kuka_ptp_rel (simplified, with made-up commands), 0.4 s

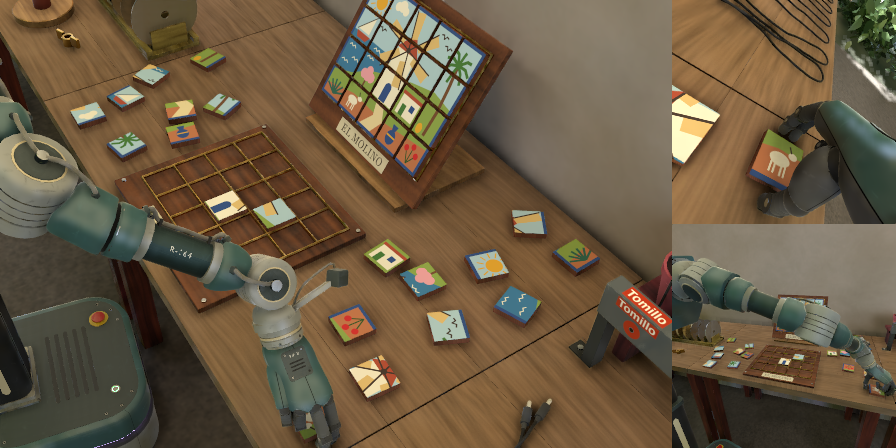R joints 28 71 -57 59 44 -51 95, 408 -689 835, 1 0 -100, 9 -100 0, 72, tips 15 3 125, 24 90 126, 6 90 125, -10 40 66, -22 39 60. Torso joints 807. Base. Camera 203 -1277 1848, 27 65 -71, 93 -37 1

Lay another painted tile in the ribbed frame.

PTP_REL {A1 -0.01, A2 0.58, A3 0.14, A4 0.73, A5 0.23, A6 -0.37, A7 -0.04}
GRIP(56.3)
SET_thumb({thumb_x 0.0, thumb_y 9.1, thumb_z 0.0})
SET_index({index_x 0.0, index_y -9.3, index_z 0.0})
SET_middle({middle_x -0.2, middle_y -10.8, middle_z 0.0})
